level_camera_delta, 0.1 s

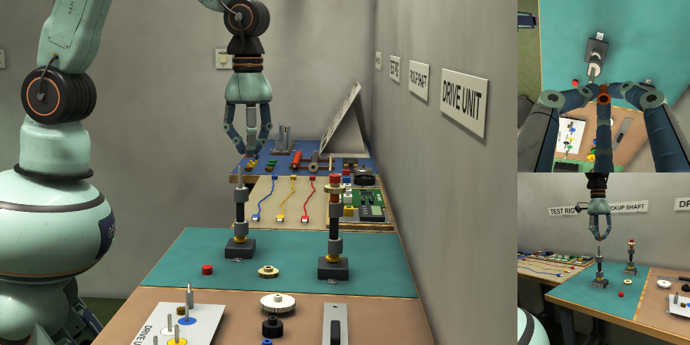R -20 205 1231, 1 100 -1, 92 -1 -38, 11, tips 0 -14 146, 12 6 146, -12 7 146. Base. Camera 1230, 0 20 98, 100 0 0

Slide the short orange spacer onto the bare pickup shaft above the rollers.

R482490499500500501489t500510495i486493492m513493492
